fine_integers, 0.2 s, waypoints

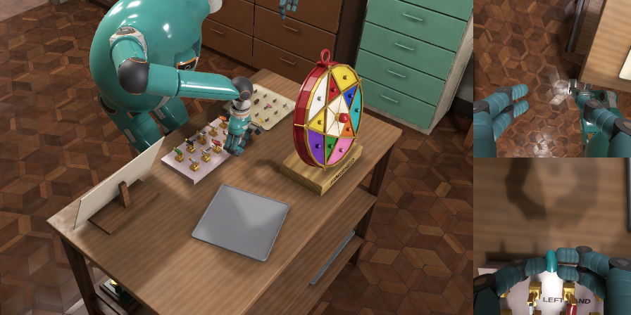R 512 -248 46, 0 0 -100, -6 -100 0, 10, tips 0 -15 130, 12 12 130, -12 12 130. L 362 379 211, 0 -1 -100, 2 -100 1, 60, tips 0 39 145, 12 -38 146, -12 -38 146. Base. Camera 1063 -1255 1090, -35 64 -68, 87 50 2
51197,-24787,4619,-31355,1013,-49,961,0,-1460,12963,1151,1177,13035,-1152,1246,13045,36235,37900,21075,31325,307,51,5964,0,3856,14540,1151,-3841,14638,-1152,-3795,14621,0,0,0

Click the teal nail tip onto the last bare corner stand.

48466,-28674,7219,-31385,1426,66,0,0,-1194,12749,1151,923,12926,-1152,983,12931,36232,37905,21063,31334,309,53,6004,0,3931,14534,1152,-3831,14645,-1152,-3873,14630,0,-1,0
